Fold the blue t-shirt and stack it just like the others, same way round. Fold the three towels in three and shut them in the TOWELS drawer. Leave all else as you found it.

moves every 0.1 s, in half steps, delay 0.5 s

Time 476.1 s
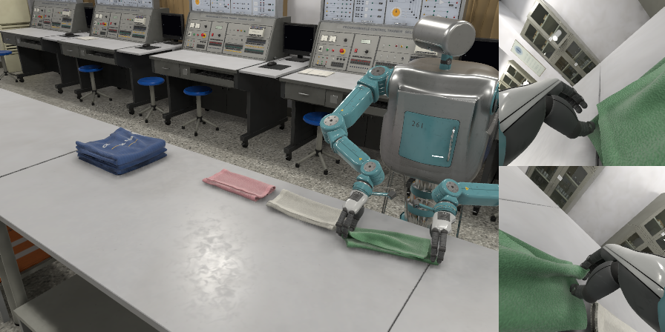C525 R577691536479595477436469430020t517531623i521566625m504567625e579637633 L635689504484588456531547583033t515477624i521429625m504429625e723662559

R498496499 L501484498505506498500
R500494500 L499480497507506498500t501498500
R500494500 L497478497510504495500t502495500
R500494500m500499500 L491474497520506490500
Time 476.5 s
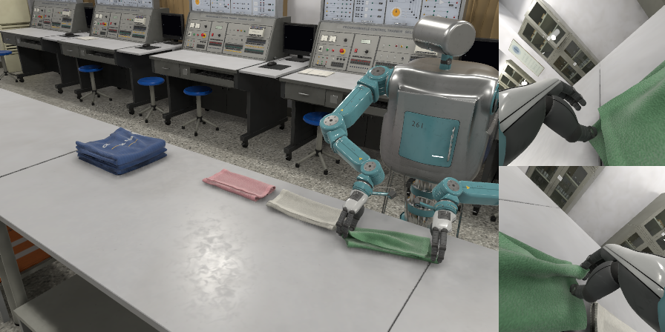C525 R577690536479595477436469430020t517530624i521566625m504566625e579637633 L635688504484589458532545583049t514487624i521423625m504423625e722662558

R500494500 L482470496527510488500t502496500
R500494500 L476472496530510487500
R500494500 L474478495531510485500
R500494500 L473486493531510483500
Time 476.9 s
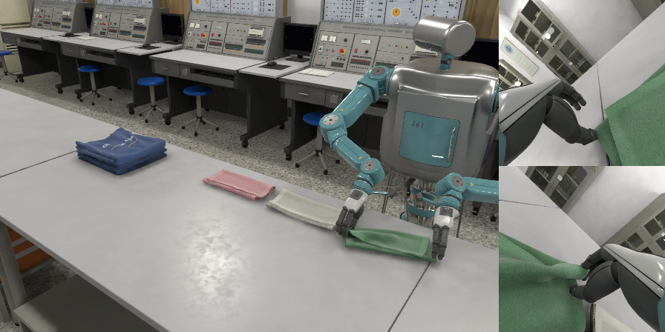C525 R577689537479595478436469430022t515529624i521565625m504566626e578637633 L634684503486593465537537585049t514487624i521423625m504423625e722660556

L475494492529510483500
Rt500497500i500503500m500503500 L475498492527510484500
R500498500t500496500i500505500m500505499 L478500490524510487500
Ri500506500 L482500492521508488500
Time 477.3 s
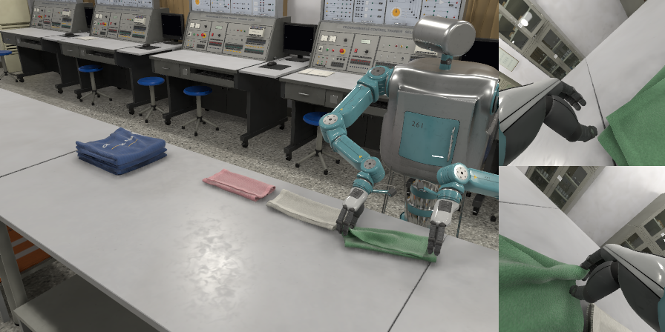C525 R577688537479595478436469430022t515528624i521565625m504565626e578636633 L630679503493599485545517588046t515484624i521423625m504423625e714653550

Rm500504500 L484500492518506489500
L484500492516504491500
L487500494513504494500
Rm501500500
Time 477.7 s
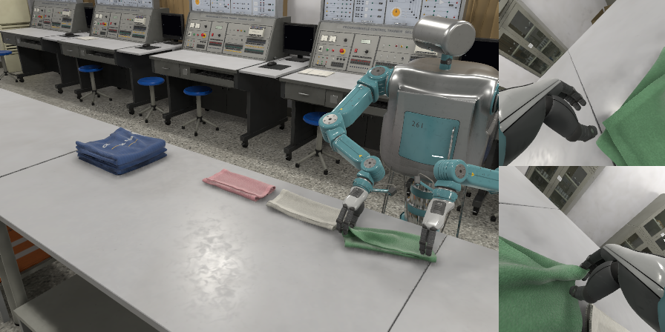C525 R577688537479595478436469430027t515526624i521567625m504568625e578636633 L626678502504600505552494585046t515484624i521423625m504423625e703645546

Rm501499500 L499500497
Ri500499500
Rm500498500
Ri500499500 L500502500501498498500
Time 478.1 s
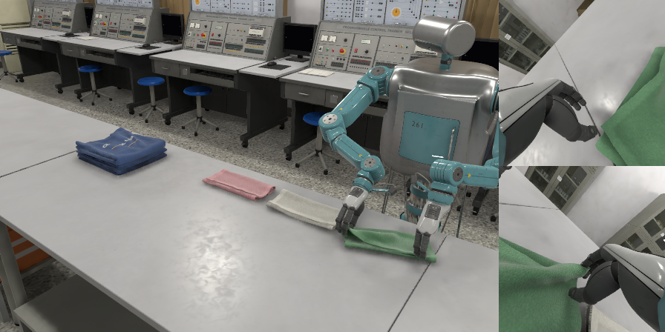C525 R577687537479595478436469430032t515524624i521571625m504572625e578636633 L623678501512598518555479581046t515484624i521423625m504423625e695638545

Rm500498500 L499508502503496497500
L499514504505492498500
L498518506506490496500
L500520506506488496500
Rm500499500 L498520506508488496500
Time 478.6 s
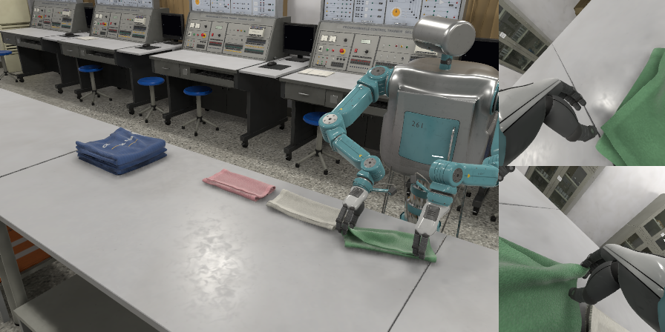C525 R577687537479595478436469430031t515524624i521570625m504570625e578636633 L623678501512598518554479581046t515484624i521423625m504423625e694637545

Ri500500501 L499522508510486495500
L500524513510484495500
L500526517508484496500
L502524520508482496500
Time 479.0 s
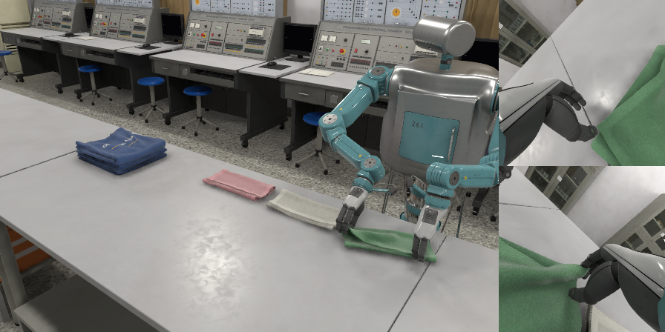C525 R577687537479595478436469430030t515524624i521569625m504570625e578636633 L622683502514596523547473584046t515484624i521423625m504423625e691637547

Ri500500499 L505520521508484496500
L507514523505490498500
L509508524
L509502524
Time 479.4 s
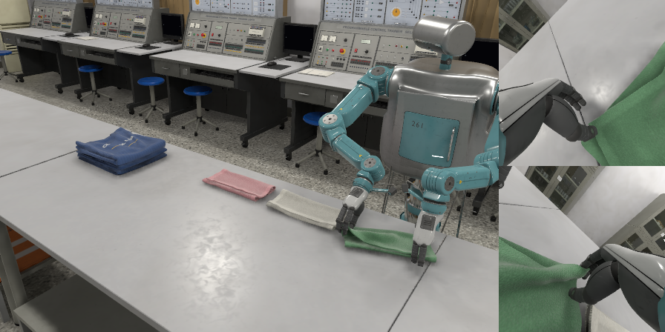C525 R577687537479595478436469430030t515524624i521569626m504569625e578636633 L622687505514594531538467586046t515484624i521423625m504423625e688637549

L507500523e520514498
L507500517
L504498512
L503494510
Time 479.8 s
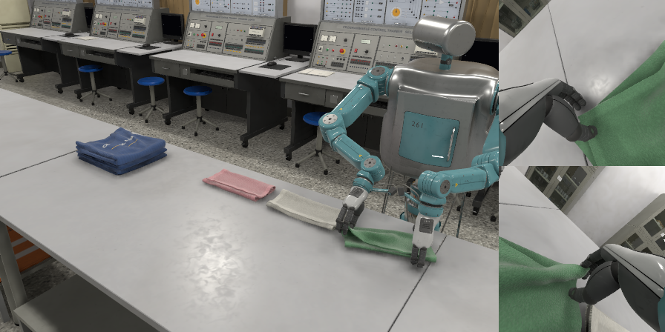C525 R577687537479595478436469430030t515524624i521569625m504569625e578636633 L624690511513593535530463588046t515484624i521423625m504423625e689640550

L502490505
L502490505
L502490505497500501500
Rm500500499 L502490505
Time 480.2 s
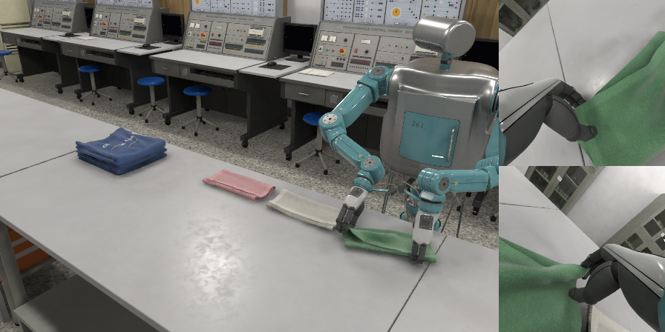C525 R577687537479595478436469430030t515524624i521569625m504569625e578636633 L625690514513593535530463588046t515484624i521423625m504423625e692642550

Ri499501500 L502490505
Ri499501501m500501500 L501492504
L501494504497500501500
L501494504
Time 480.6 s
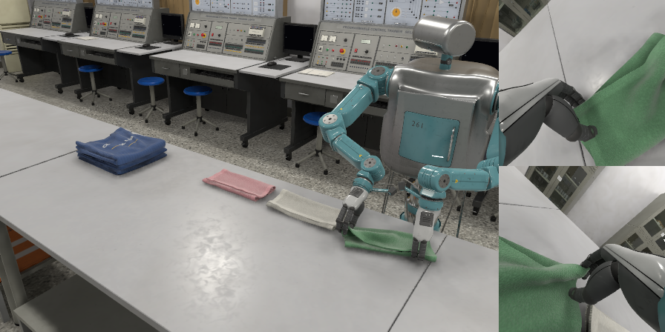C525 R577687537479595478436469430030t515524624i521569625m504569625e578636633 L626688515512593534530464588046t515484624i521423625m504423625e694643550

L501494503
L501494503
hold
Ri500500499m500499500 L501498503
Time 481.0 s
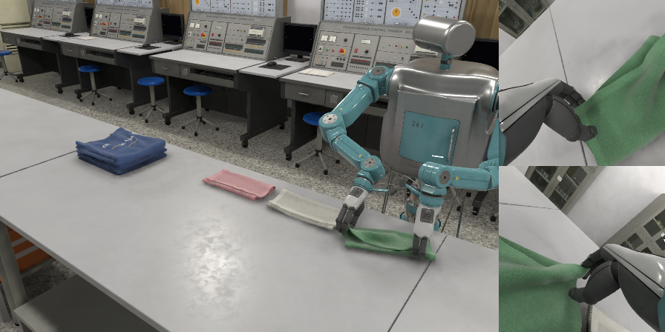C525 R577687537479595478436469430031t515524624i521570626m504570625e578636633 L626686516512594533531465589046t515484624i521423625m504423625e694644550

L500500500498500499500
Ri501499499 L500500500
hold
Lt500497500i500503500m500503500
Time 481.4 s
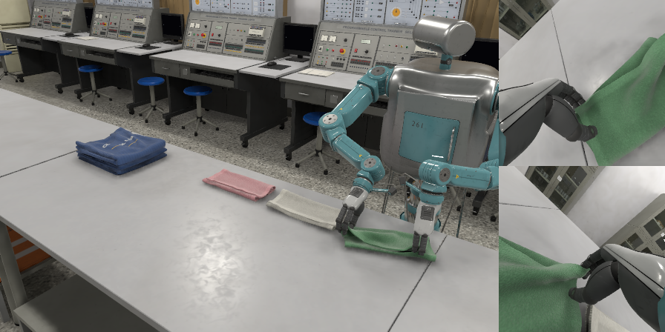C525 R577687537479595478436469430031t515524624i521570626m504570625e578636633 L626685517512594533531465589046t515484624i521423625m504423625e695644550

L501500498501500503500t500496500i500505500m500505500
Lt500496500
L499500496t500496500i500504500m500505500
Ri499500501 L498502495t500496500i500504500m500505500
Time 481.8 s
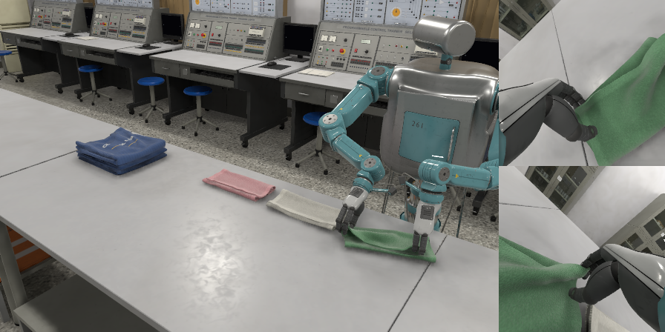C525 R577687537479595478436469430030t515524624i522569625m504569625e578636633 L626685517512594532530466589045t515484624i521423625m504423625e695644550

Rm500501500 L496502492t500496500i500504500m500505500
L498502493t500496500i500504500m500505500
L498502495t500496500i500504500m500505500
L498502495t500496500i500504500m500505500
L498502493t500496500i500504500m500505500
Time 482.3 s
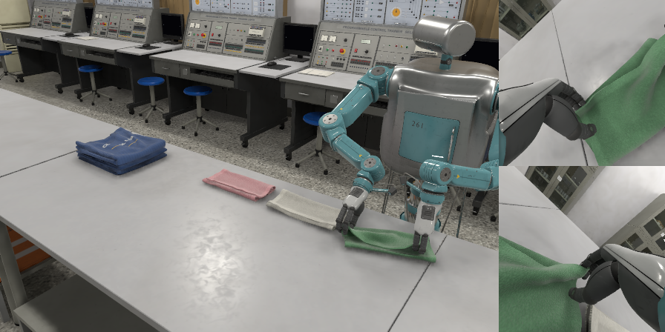C525 R577687537479595478436469430030t515524624i522569625m504569625e578636633 L626685516511594532531466589034t515479624i521429625m504430625e695644549

L498502493t500496500i500504500m500505500
L498502495t500496500i500504500m500505500
Ri500500499 L498502495t500496500i500504500m500505500
L496502492500502500500t500496500i500505500m500505500
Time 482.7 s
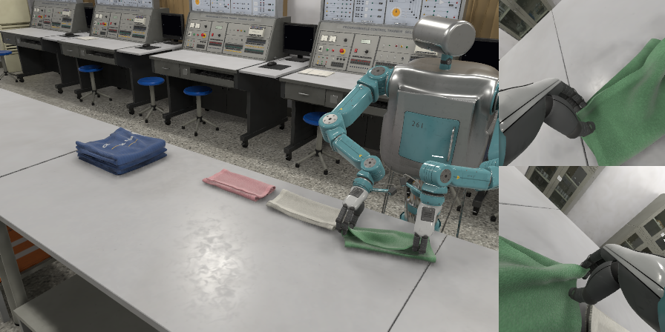C525 R577687537479595478436469430030t515524624i521569626m504569625e578636633 L625685515511594533531466589026t515475624i521433625m504435625e694643549

L496502492t500496500i500505500m500505500
L498502495t500496500i500505500m500505500
L499502496t500495500i500505500m500505500
L499504496t500495500i500505500m500505500
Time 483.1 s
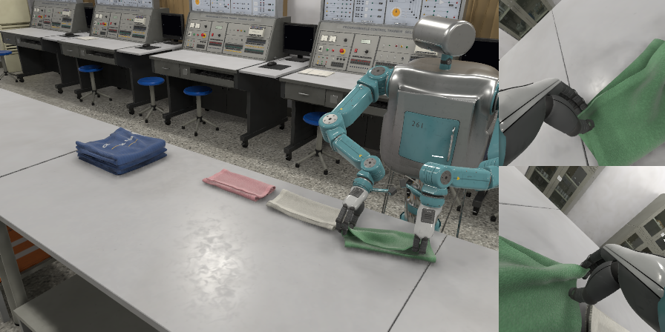C525 R577687537479595478436469430030t515524624i521569626m504569625e578636633 L625686514511594532531466589016t515470624i521438625m504441625e694643549

L499504496t499495500i500505500m500505500
L499502497t499495500i500506500m500505500
Lt500494500i500506499
Rm501500501 Lt500493499i500506498m500503499
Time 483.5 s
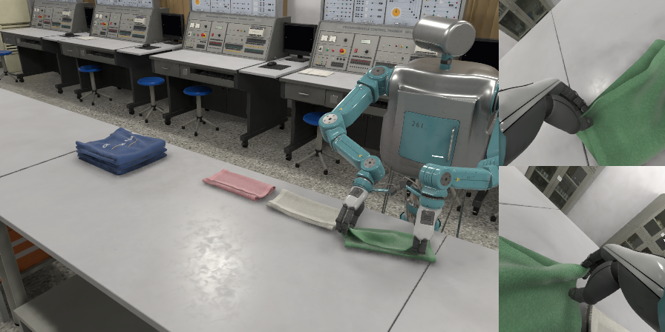C525 R577687537479595478436469430030t515524624i521569625m504570625e578636633 L624686512511594532532466588005t516466624i521444625m504447625e693642549

Lt501481494i499512496m501507496
Ri500499501 Lt503469486i497520491m501511493
Lt505461479i496525487m501514491
Lt505462480
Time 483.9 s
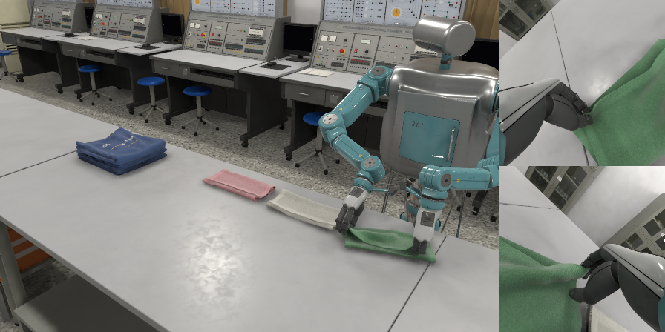C525 R577687537479595478436469430030t515524624i521569625m504570625e578636633 L624687512511594532532466588000t515464626i521448626m504451627e692641549

hold
hold
Rm500500499
Ri500500499
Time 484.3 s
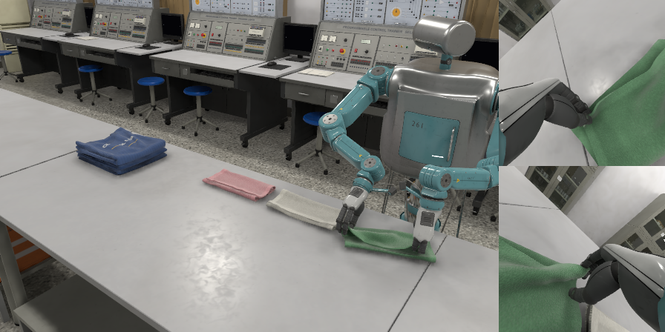C525 R577687537479595478436469430030t515524624i521569626m505570626e578636633 L624687512511594532532466588000t515462625i522451625m505451626e692641549

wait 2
R502498501500498500500m499500500 L502496501
R501494503 L503492503497498501500
R502490505500496500500 L506488506495498502500
R502488507 L507488509493498502500
R504486508501496498500 L507486509493500502500
R503486510503494499500 L509484510493500502500
R504484512503494499500m501500500 L513482513493498502500
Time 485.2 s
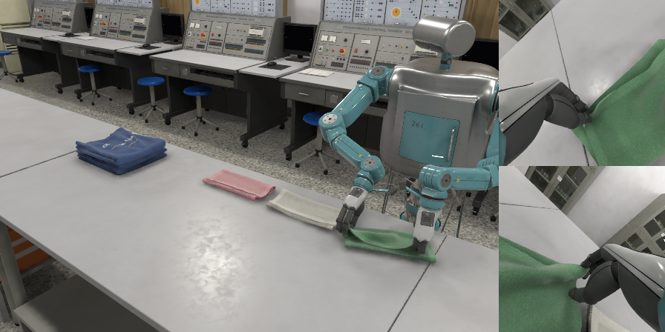C525 R577687537479595477436469429030t515524624i521569625m504569625e577636633 L624686512511594532531466589000t515461625i522452625m505451626e693642549

R506482515503494499500i500501500 L513480517491498501500
R507480517503494499500 L516478520489498502500
R508480520503492499500e480482516 L517476523489498502500
R509478522503490497500 L520474528488498504500
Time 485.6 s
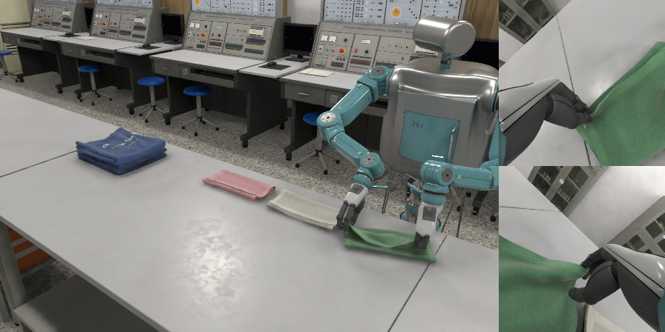C525 R578684538481595477439470427030t515524624i521569625m504569625e575635635 L626683513509596527531472591000t515460625i522452625m505451626e697644549

R510476525503490497500 L522472533485498506500
R512476527503490499500 L525472538484498505500
R513478530503490499500 L525472538484498505500
R513482530503490497500i499500501 L524478536484500503500
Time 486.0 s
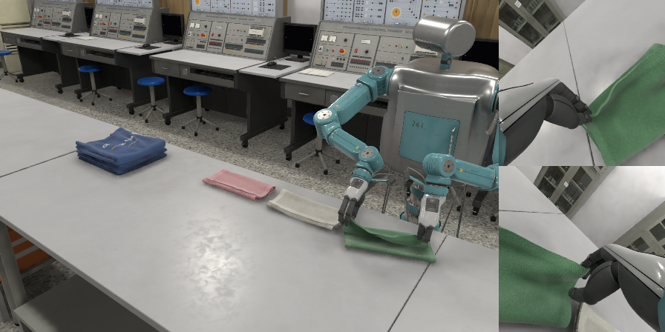C525 R579681541482596478442472424030t515524624i521569625m504569625e571632638 L629679517507598520530479593000t515460625i522452625m505451626e702647549

R512488527503490497500m500500501 L522482535486500504500
R509490524503492499500 L518486534486500504500
R509492524503494499500 L516488529486500504500e515506501
R507492522503494499500i500499500 L514492526489500502500e513504500
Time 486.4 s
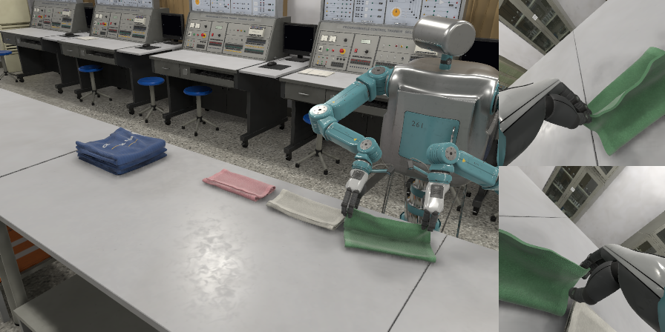C525 R582675548486597479448474419030t515524624i521570625m504569625e567629643 L634672524502600507530492595000t515460625i522452625m505451626e708651550

R507494517503494499500 L510492525490500503500e509504503
R504496514503496499500i500499499m500500499 L509494522493500502500
R504498514503496499500 L508496520493500502500
R504498512503496499500 L506498515493500502500
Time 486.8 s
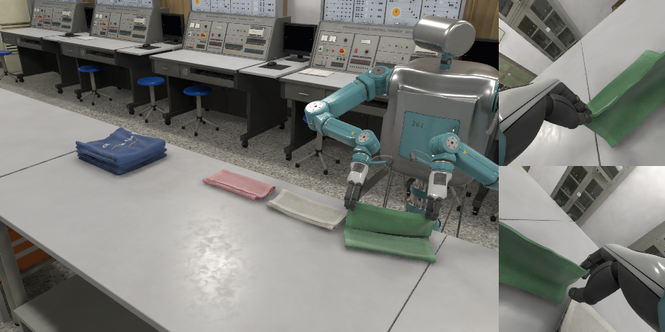C525 R584673554488597480453476415030t515524624i521570626m504569626e564628648 L638669531499600496530504595000t515460625i522452625m505451626e712654551

R502498511 L506498515494500500500
R502500507500498500500
L501500504
L500500500499500502500
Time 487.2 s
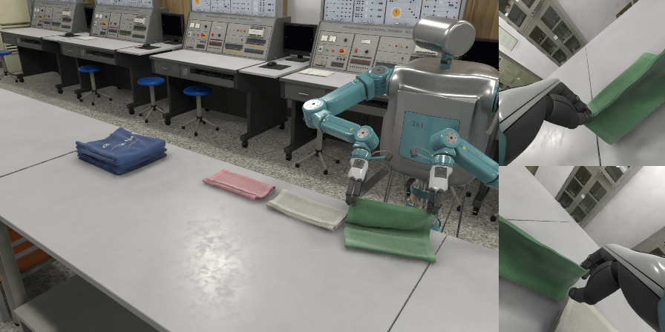C525 R586672557490598481455478413030t515524624i521569626m504569625e563627651 L640668535497600491529510595000t515460625i522452625m505451626e714655552

R500500500m500501501
hold
hold
hold
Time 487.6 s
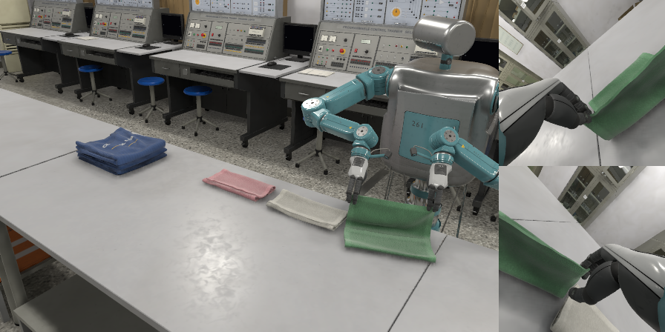C525 R586672558490598481457479412030t515524624i521569625m504569625e562627652 L641667538497599487529513595000t515460625i522452625m505451626e714655552

Rm500501500
hold
R499500497 L499500496501500498500
R498500493501500498500m500502500 L499502491503500499500
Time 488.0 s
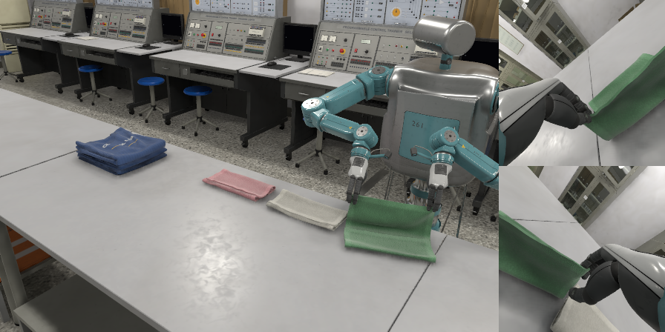C525 R586672559490598481457479412030t515524624i521569625m504569625e562627652 L641667537496599487529514595000t515460625i522452625m505451626e714656553

R497502490 L498502489504500499500
R498502489503500499500 L498504487505500498500
R498502489m500501501 L499504485505500498500
R496502486 L498504482507500498500
R497504484503500499500 L496506480507500498500
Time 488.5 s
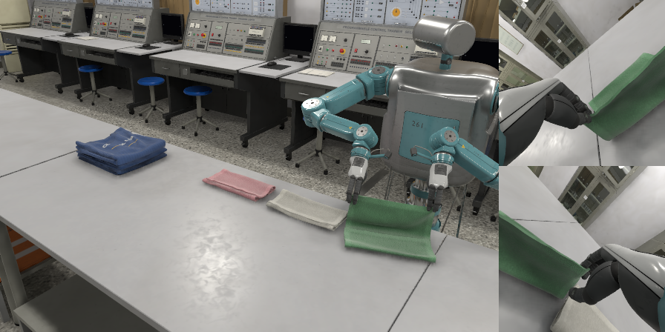C525 R586672558491598481457479412030t515524624i521569625m504569625e562627652 L641668536496599488529512595000t515460625i522452625m505451626e714655552

R496504482e504492482 L495508477507500498500
R495506479503500499500 L496510475509500499500
R495508479 L495512473510500497500
R494510475503500499500m501501500 L493514470512500496500
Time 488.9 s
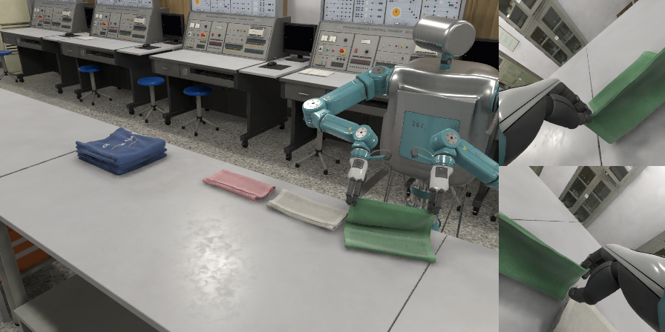C525 R585672555491598482457480412030t515524624i521570625m504569625e563627649 L641668534498600492529508595000t515460625i522452625m505451626e714655552

R493512472503500499500 L491516470512500496500
R491516471503500499500 L492520468512500496500
R491518471503500499500 L493524466514500496500
R493518472503500499500 L492524468514500496500
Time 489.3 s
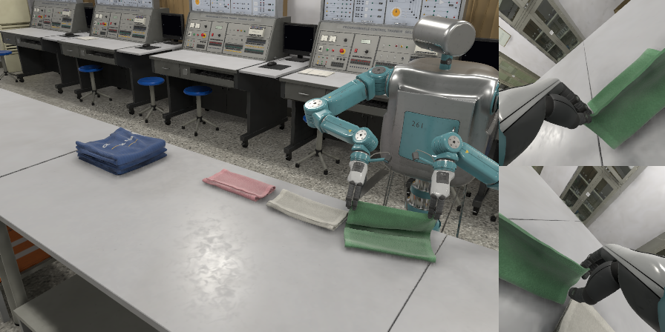C525 R585674551492599485457483411030t515524624i521570625m504569626e564626646 L639671528500600500530500596000t515460625i522452625m505451626e713654551

R493518472503500499500i499498500 L491522470513500498500
R491520476m500501500 L491524471511500498500
R493520477501500498500 L493524472512500496500
R494518481503502499500 L495522477510500495500
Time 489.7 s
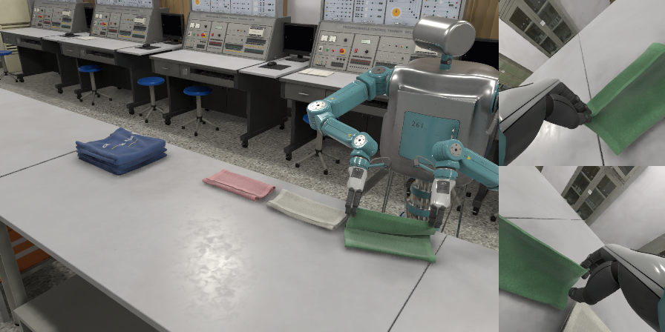C525 R583677545493599487457485411030t515524624i521570625m504570625e567627641 L638675522503600509529491595000t515460625i522452625m505451626e711652550

R496516482 L496520480510500497500
R494514485503500499500 L495518484509500499500
R496514486 L495516484507500498500
R496512488i500499500m500501501 L496514486505500498500
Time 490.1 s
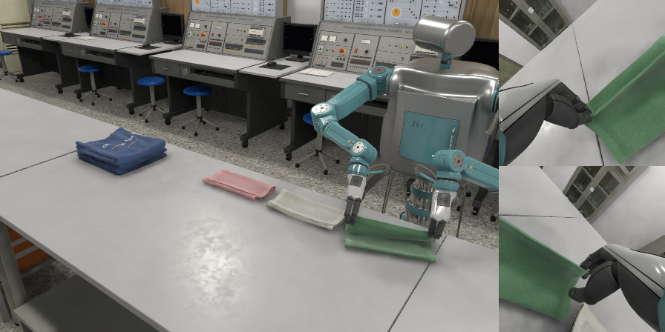C525 R581681540494599488456487411030t515524624i521569626m504569625e571628636 L636680516506598518529481594000t515460625i522452625m505451626e708650549

R497512490 L498512489505500498500
R497510490500500500500 L497512490504500499500
R496508492 L499510491504500499500
R499506496 L500506494
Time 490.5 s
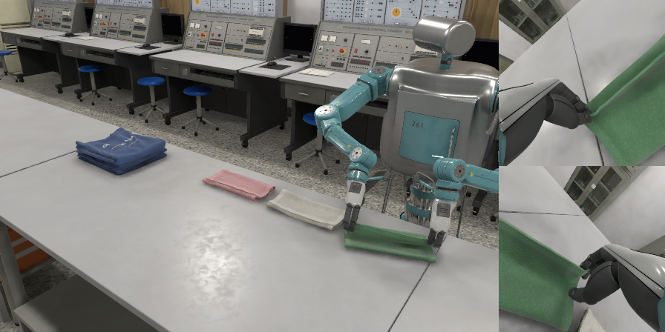C525 R580684536495599490456489411030t515524624i521569626m504569625e573629633 L635684513507597525528474592000t515460625i522452625m505452626e705648548

Rm500501500
L500502500
Ri499499499
Ri500507500m500494500
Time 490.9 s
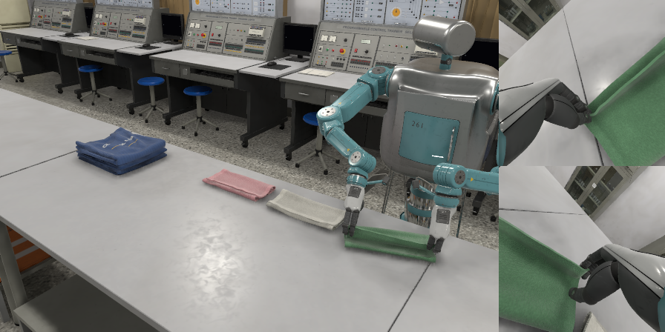C525 R580687534495599490456489411030t515524624i521569626m504569626e575629631 L634686510509595529528470591000t515460625i522452625m505452626e703647548

Ri500513500m500492500
Ri500514500
hold
hold
hold
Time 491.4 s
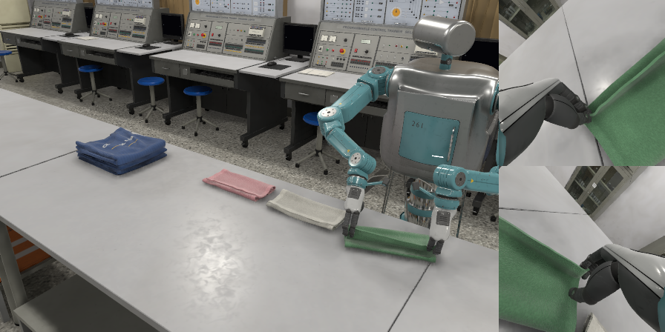C525 R580687534495599490456489411030t515524624i521570625m504569626e575630631 L634687510509595529528470591000t515460625i522452625m505452626e703647548

hold
hold
hold
hold
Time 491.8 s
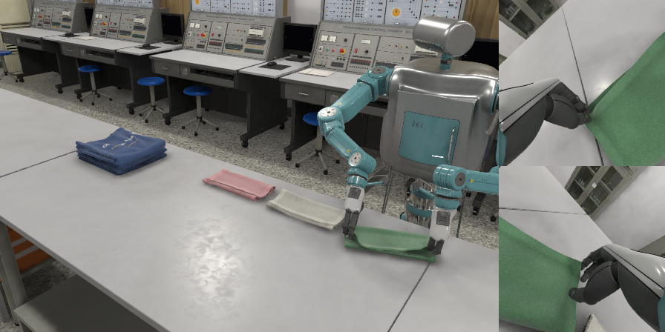C525 R580687534495599490456489411033t515524624i521584625m504561625e575630631 L634687510509595529528470591000t515460625i522452625m505452626e703647548

R498500499 Lt504468484i497520490m500511493
R499500497 Lt502485493i498506497m499500497
R499500497 Lt500508499i501488500m499487500
R497500497 L501498498t500516500i501481501m499484500
R495500496 Lt500519500i500480500m500485499
R495500496 L499498497t500513501i499486500m500488500
R496500494497500501500 L499500497t500505500i499495499m500493500
R494498494 L497500497498500499500t500500501m500497501
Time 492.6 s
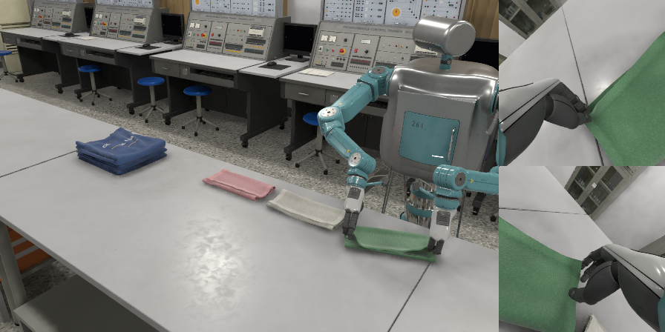C525 R580687534495599490456489411033t515524624i521584625m504561625e576630631 L634687510509595529528470591001t515462623i521446625m504445625e703647548

R493498491497500503500 L498500493t500499500i500501500
R491498490495500502500e501494496 L497498490497500501500
R491498489495500502500 L498498489495500502500
R491494490495500502500 L498498489495500502500
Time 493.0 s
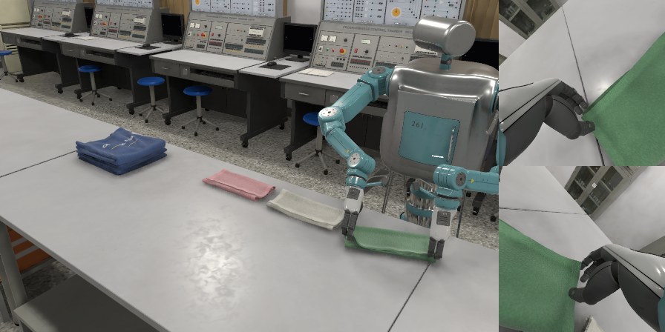C525 R579687533495599490456488411033t515524624i521584625m504561625e576629631 L634686510509595529528470591031t515477624i521430625m504431625e703647548

R493492491495500502500 L496500486496500501500
R492490493495500502500 L495496484493500502500
R493486496495500502500 L496492486493500502500
R497482497 L498490489493500502500
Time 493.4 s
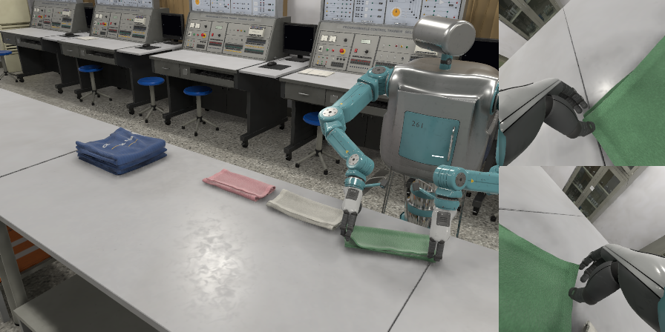C525 R577686531493599487456485411033t515524624i521584625m504561625e576629630 L634686508508596526528472592030t515476624i521431625m504431626e703646548

R498482499 L497488490492500504500
R498482499 L499486496490500503500
R497480501 L500482500490500503500
R499480502497500501500 L499478502490500503500e511498493
